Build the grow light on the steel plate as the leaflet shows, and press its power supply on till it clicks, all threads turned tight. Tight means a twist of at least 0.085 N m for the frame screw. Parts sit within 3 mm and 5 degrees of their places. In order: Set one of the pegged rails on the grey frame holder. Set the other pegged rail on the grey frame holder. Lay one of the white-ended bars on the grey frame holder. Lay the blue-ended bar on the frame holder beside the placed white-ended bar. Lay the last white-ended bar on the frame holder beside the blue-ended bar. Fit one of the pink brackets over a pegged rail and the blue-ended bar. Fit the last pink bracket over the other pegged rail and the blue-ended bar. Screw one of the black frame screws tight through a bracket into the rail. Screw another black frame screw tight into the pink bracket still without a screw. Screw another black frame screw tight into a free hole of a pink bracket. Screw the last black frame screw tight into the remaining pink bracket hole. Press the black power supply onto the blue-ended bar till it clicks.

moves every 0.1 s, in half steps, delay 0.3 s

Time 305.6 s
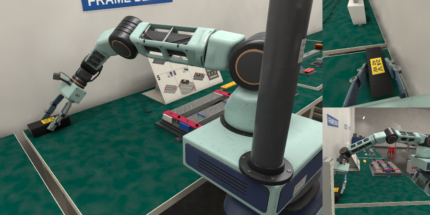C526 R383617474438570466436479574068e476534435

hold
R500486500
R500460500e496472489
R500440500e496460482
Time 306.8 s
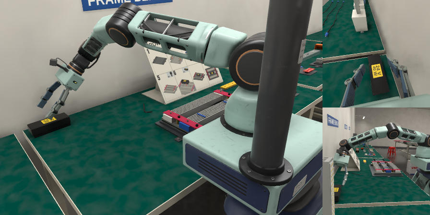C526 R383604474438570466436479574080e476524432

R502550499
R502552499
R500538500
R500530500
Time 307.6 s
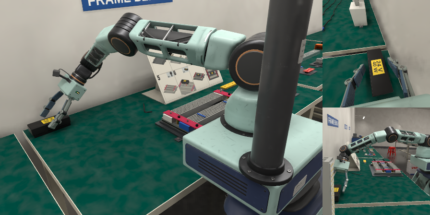C526 R383616474438570465436479574080e476533434

R500500500502500499460
R500500500
R500498500500500500500
hold
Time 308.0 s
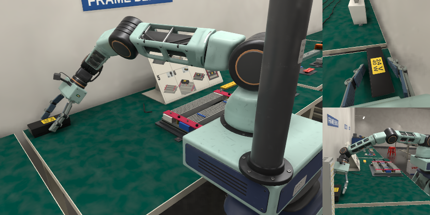C526 R383617474438570466436479574080e476533434

hold
hold
hold
hold
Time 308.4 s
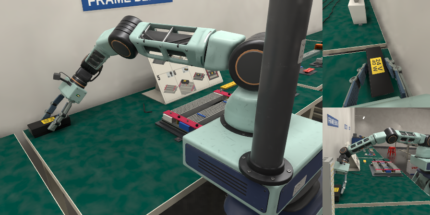C526 R383617474438571466436479574061e476533434

R500500500500500500519
hold
hold
hold
hold
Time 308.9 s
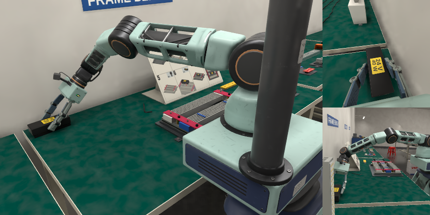C526 R383617474438571466436479573064e476533434

hold
R500486500
R500460500
R499442498e496462489
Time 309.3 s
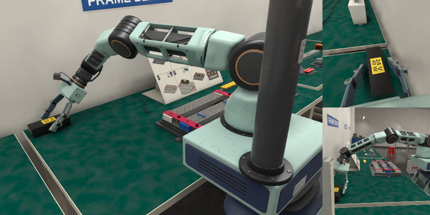C526 R383617474438571466436479574080e476533434

R501438497e496462487
R499452498
R500476500
hold
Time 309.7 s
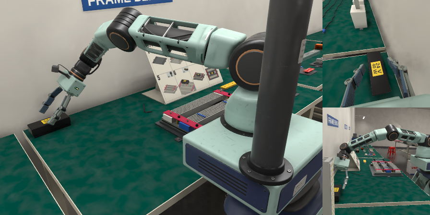C526 R383605474438570466436479574080e476525432

hold
hold
R500526500
R502550499498498501500
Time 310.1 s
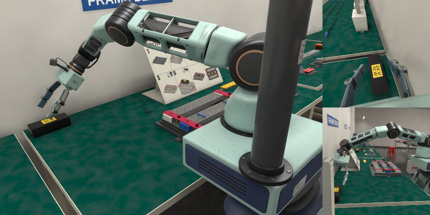C526 R383603474438571466436479574080e476524431

R503552501
R501538502
R499532498
R500530500
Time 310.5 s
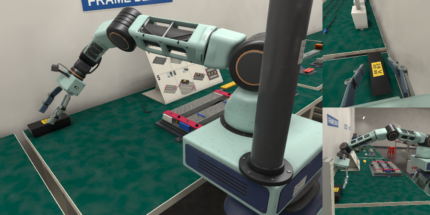C526 R384612474438570465435479573080e476529434

R500518500
hold
R500500500
R500500500500500500460
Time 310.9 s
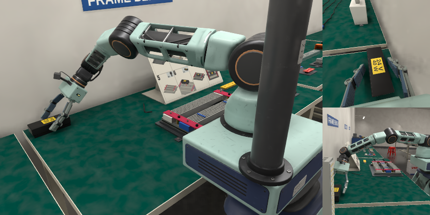C526 R383617474438570465435479573080e476534435

hold
hold
hold
hold
